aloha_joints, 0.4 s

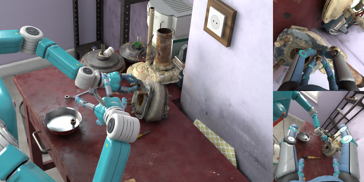R joints 32 54 22 117 -57 85 -102, 372 -269 377, 16 94 -29, 96 -23 -19, 126, tips 0 -73 123, 72 0 123, 0 72 123, -72 0 123. L joints 73 31 -79 83 -1 -52 1, 678 55 122, 93 -22 -30, 24 97 3, 17, tips 0 14 123, 15 0 123, 0 -16 123, -15 0 123. Torso joints 370. Camera -99 -1242 1227, 41 68 -60, 87 -49 5
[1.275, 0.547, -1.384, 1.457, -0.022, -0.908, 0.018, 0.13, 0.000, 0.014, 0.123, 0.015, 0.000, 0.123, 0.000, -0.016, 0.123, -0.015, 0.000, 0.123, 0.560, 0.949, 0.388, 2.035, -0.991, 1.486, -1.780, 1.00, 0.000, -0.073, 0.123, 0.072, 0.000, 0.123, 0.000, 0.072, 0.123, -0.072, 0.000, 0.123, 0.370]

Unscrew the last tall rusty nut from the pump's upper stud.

[1.039, 0.456, -1.030, 1.450, -0.088, -0.886, 0.563, 0.02, 0.000, 0.002, 0.117, -0.002, 0.000, 0.114, 0.000, 0.000, 0.115, 0.002, 0.000, 0.114, 0.558, 0.948, 0.387, 2.036, -0.992, 1.486, -1.781, 1.00, 0.000, -0.073, 0.123, 0.072, 0.000, 0.123, 0.000, 0.072, 0.123, -0.072, 0.000, 0.123, 0.371]
